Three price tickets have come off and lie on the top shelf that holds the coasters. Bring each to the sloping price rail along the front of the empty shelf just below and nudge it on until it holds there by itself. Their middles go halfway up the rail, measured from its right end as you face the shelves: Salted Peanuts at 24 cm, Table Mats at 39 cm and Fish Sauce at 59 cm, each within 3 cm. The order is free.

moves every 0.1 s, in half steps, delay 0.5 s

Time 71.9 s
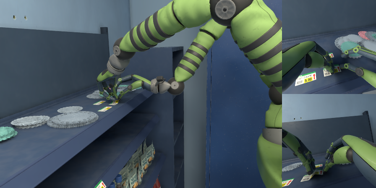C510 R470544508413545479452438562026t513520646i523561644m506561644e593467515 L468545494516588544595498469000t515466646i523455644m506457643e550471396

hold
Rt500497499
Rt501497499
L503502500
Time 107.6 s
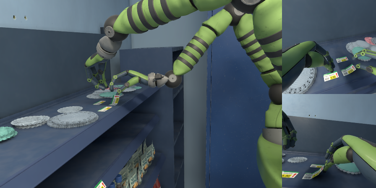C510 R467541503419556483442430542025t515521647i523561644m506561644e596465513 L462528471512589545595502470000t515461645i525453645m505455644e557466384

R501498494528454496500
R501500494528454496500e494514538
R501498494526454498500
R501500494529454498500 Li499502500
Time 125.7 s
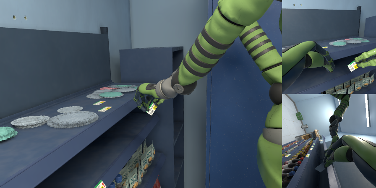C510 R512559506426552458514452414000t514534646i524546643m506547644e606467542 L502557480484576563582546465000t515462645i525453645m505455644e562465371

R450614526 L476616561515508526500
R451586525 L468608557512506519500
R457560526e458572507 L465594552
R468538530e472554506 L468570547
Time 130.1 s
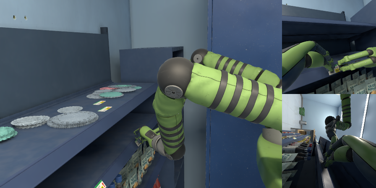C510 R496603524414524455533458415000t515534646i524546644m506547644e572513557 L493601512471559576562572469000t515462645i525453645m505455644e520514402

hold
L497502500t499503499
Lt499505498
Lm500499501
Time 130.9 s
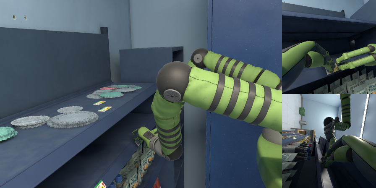C510 R496602525414524455533458415000t515534646i524546644m506547644e572513557 L492602515471558576562572469000t515461645i524453645m505456643e519517404

Lt499504498
Lt499504498
Lt499505498
Lt499506498
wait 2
Lt499507498i500502499
Lm499498501
Li500502500m499498502
Lt499507498
hold
Lt499508498i499501499
hold
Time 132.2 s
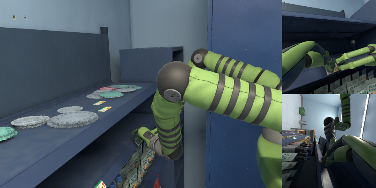C510 R496602525414524455533458415000t515534646i524546644m506547644e572513557 L492602515471558576562572469000t516460645i525453645m504456643e519517404

hold
Li499502499
Lt499507498
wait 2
R503498500t502511499i498494498
R504496502t501504500i499498499m500498499
R506496505t500499500i500501500m500501500
R509494508t500499500
R512494516t500498500i500502499m500502499 Lt499508498
R516494521t500498500i500502499m500502499
R523492530t500495500i500505499m500505499
R529488538t500494501i500506500m500505500
R542480541504508499500i499505500 Lm500498501
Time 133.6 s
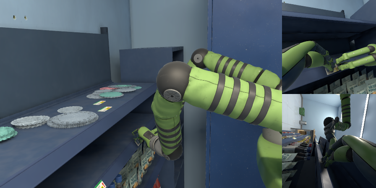C510 R496602525414524455533458415000t515533646i524547644m506549644e573512557 L492602515471558576562572469000t516460645i525452645m504456643e519517404

R549474538510514497500t500496500i499502500m500501500
R542476525510514497500
Ri500499500
hold
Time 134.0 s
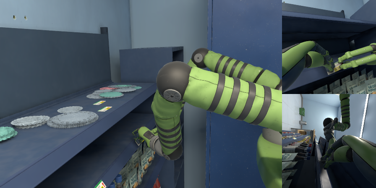C510 R498601528414524455533458415008t515529646i524552643m506553643e574511559 L492602515471558576562572469000t516460645i525452645m504456643e519517404

hold
Rt500501500
hold
Rt500501500
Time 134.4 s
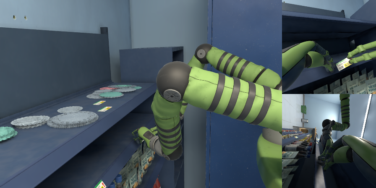C510 R504598534412527461527462412016t515524646i523555643m506555643e580505560 L492602515471558576562572469000t516460645i525452645m504456643e519517404

Rt500501500
Rt500501500
Rt500501500
Rt500501500
hold
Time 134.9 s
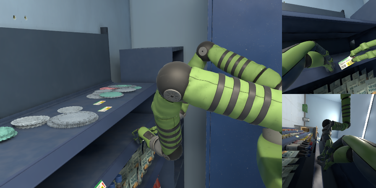C510 R505598535412527462526462411015t515525646i523555643m506555643e580504560 L492602515471558576562572469000t516460645i525452645m504456643e519517404

Rt500501500
hold
Li500502500
hold
Lm500498502
Lt499509498i499501499
hold
hold
Lt499508498i500502499
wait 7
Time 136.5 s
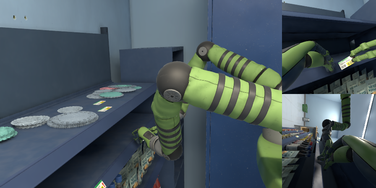C510 R505598535412527462526462411013t515526646i523555643m506555643e580504560 L492602515471558576562572469000t516460645i526452645m505456643e519517404

hold
hold
Rt499500499 Lm501498501
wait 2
Rt500498500 Li499502500m500498502
Rt500496500
hold
Rt500497500 Lt498509498i499502499
hold
Rt500498500
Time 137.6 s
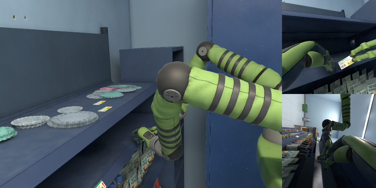C510 R505598535412527462526462411011t515529646i523555643m506555643e580504560 L491603515471559576562572469000t516460645i526452645m505456642e519517404

Lt499509498
Rt500499500
hold
hold
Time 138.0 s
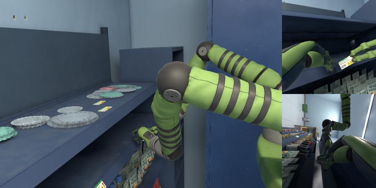C510 R505598535412527462526462411014t515526646i523555643m506555643e580504560 L491602515471559576562572469000t516460645i525452645m505456643e519517404

Rt500501500
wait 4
Rt500501499 Lm499498502
hold
Rt500501500
hold
Rt500497500
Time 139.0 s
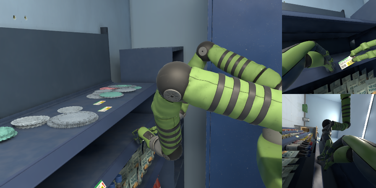C510 R505598535412527462526462411014t515525646i523555643m506555643e580504560 L491602515471559576562572469000t516460645i525452645m505456643e519517404

Lm500498502
hold
hold
hold
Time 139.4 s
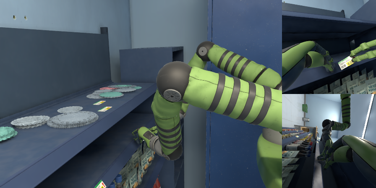C510 R505598535412527462526462411012t515528646i523555643m506555643e580504560 L492602515471559576562572469000t516460645i525452645m505456643e519517404

hold
Lm501498501
hold
Rt500498500
hold
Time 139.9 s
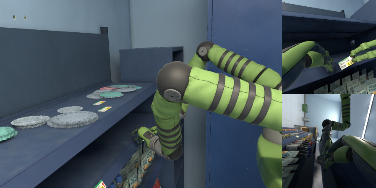C510 R505598535412527462526462411013t515526646i523555643m506555643e580504560 L491602515471559576562572469000t517460645i525452645m505456643e519517404

hold
hold
hold
Rt499500500
Rt500501500 Lm499498502
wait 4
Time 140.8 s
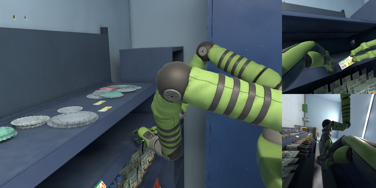C510 R505598535412527462526462411015t515525646i523555643m506555643e580504560 L491603515471559576562572469000t517460645i525452645m506456642e519517404

hold
hold
Lm500498502
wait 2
Li500501499
Lm501498501
hold
Rt500501499 Li499502500
hold
Lm500498502
Rt500498500
Lt498510498
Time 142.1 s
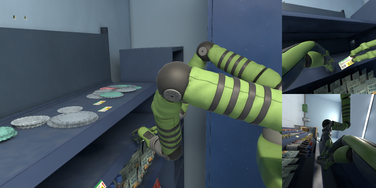C510 R505598535412527462526462411014t515526646i523555643m506555643e580504560 L491602515471559576562572469000t517460645i526452645m505456643e519517404

Rt499496500
hold
Rt500497500
Rt500499500i500497500m500496500 L502500499
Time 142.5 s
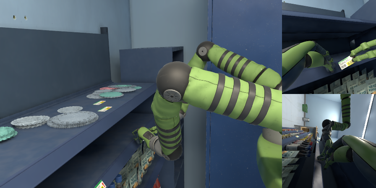C510 R505598535412527462526462411010t515530646i523555643m506555643e580504560 L491603515471559576562572469000t517460645i526452646m506456642e519517404

Ri500496500m500495500 L508494494t499509497
Ri500496500 L515486483
Ri500496500m500495500 L523476464
R500500497i500496500m500495500 L526468445i499502499
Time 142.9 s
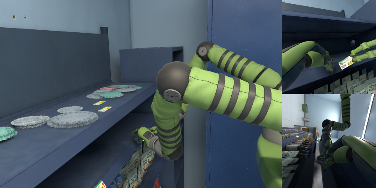C510 R505598535412527462526462411013t515526646i523555643m506555643e580504560 L491603515471559576562572469000t517461645i525452646m506456643e519517404

R498500497i500496500m500495500 L522468427
Rt500501500i500501500m500501500 L516472422
Rt500505500i499499499m500500499 L509478433
R500498497t501511500i499496498m500499499 L507484450
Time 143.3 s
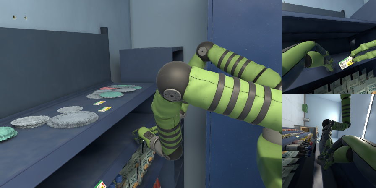C510 R505598535412527462526462411010t515526646i523551643m506550643e580504560 L492602514471559575562572469000t517459645i526451646m506454644e520515403

Rt501515500i498492497m500496498
Ri499494497 L503496485t498511497
Rt501512499i499492497m500495498
Rm500494498 Li500502499
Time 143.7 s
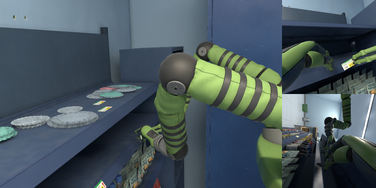C510 R505598534412527462526462411006t515526646i523548643m506547644e580504560 L495597504470559576562572469000t517458645i526451646m506454644e521509394

hold
Rt501513499
hold
Lm499500500
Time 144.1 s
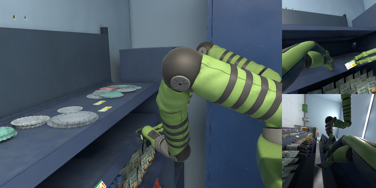C510 R505598534412527462526462411000t515533647i522546642m506546643e580504560 L496596499471559576562572469000t517458645i526451646m506454644e522507392

hold
hold
hold
Lm501501500
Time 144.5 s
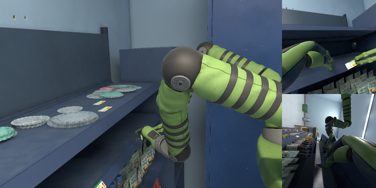C510 R505598534412527462526462411000t515532647i523544643m507545643e580504560 L496596499471559576562572469000t517458644i527450646m506454644e522507392

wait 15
Li499502500
hold
hold
Rt502514499m499495497
hold
hold
hold
hold
hold
Lm499500500
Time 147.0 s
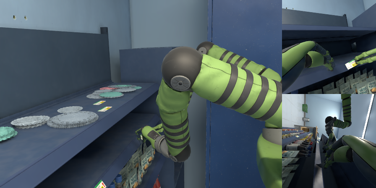C510 R505598534412527462526462411000t515532647i523544643m506545643e580504560 L496596499471559576562572469000t517457644i526450646m506454645e522507392

hold
hold
hold
Lm501501500
hold
hold
Lm500501499
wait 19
Rt502514499i497492497m500495498
hold
hold
hold
hold
hold
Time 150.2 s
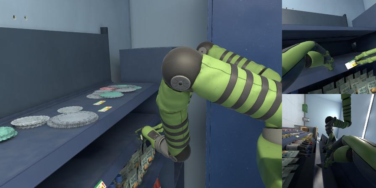C510 R505598534412527462526462411000t515532647i523545643m506545643e580504560 L496596499471559576562572469000t517457644i527450647m505454644e522507392

hold
hold
hold
hold
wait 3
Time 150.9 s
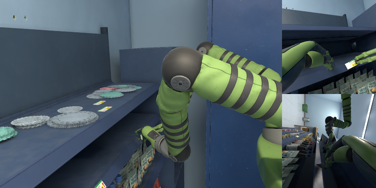C510 R505598534412527462526462411000t515532647i522544643m507545643e580504560 L496596499471559576562572469000t517457644i527450647m505454644e522507392

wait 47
R504496495 L510462490489504499500i500502499
R505494491 L515424481479508496500t497515498i500500499m500498500
R509488483 L520390474474508495500t497519498i501496499m501494500
R514486476503502500500 L520378470472506494500t497522498i500492500m501491499
R512486470503504500500 L514374469475504494500i499493500
R510486467 L507374470477500493500t498517499i498496500m500496500
R505488464502504499500 L500372470480498493500t498513499i498500499
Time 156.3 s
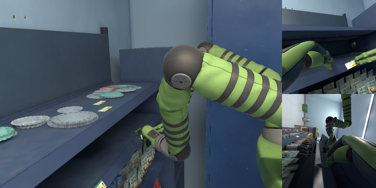C510 R505598534412527462526462411000t515532647i522544643m507544643e580504560 L497592498472562573562570465000t517457644i527450646m505453644e525501390

R503488462 L495374471481494492500t499511499
R501492462502502499500 L490374470485492491500t499507499i499502499
R498494464502502499500 L482374471489490489500
R493496465502502499500 L471378472493488485500t499504499i499501499m500501500
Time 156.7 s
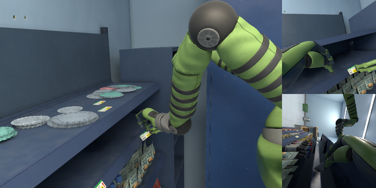C510 R506596530411528464525463411000t515532647i522544643m507544643e581501558 L499574493476572565563562454007t516465646i526442646m506445643e541480383

R490498467503504500500 L459382473495486481500
R484504472504504499500 L443390478500486477500t500503500
R479510479504504499500 L427400483502484473500
R475514494506508498500 L411422490507484470500t500503500i500501500
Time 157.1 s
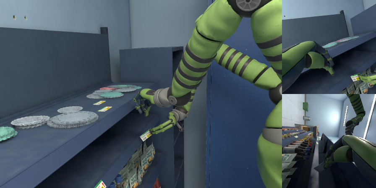C510 R506595525411528465524463410000t515532647i522544643m507544643e581498556 L497556488478579557568555451011t515470646i525444645m506445644e559466378

R476518506508512497500 L399444497509484465500
R478518514512518496500e492498486 L394468503509486463500t500501500i499501500
R478520514515522496500t501514499 L393488509509488460500
R477518513519528495500 L397504514509492460500
